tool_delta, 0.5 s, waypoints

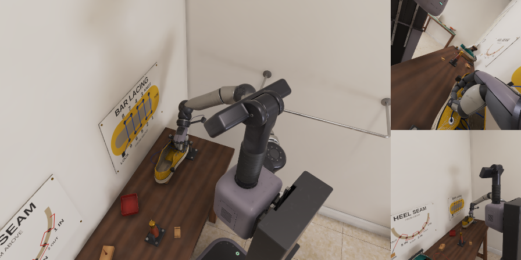R -50 990 799, 13 95 -28, -44 -20 -88, 0, tips 14 34 91, 16 43 93, 5 37 54, -8 36 48. Base. Camera 1098, 0 73 69, 100 0 0

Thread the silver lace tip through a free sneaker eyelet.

R546518451504555523500t502512492i503487490m500500498r500501498 B500500500
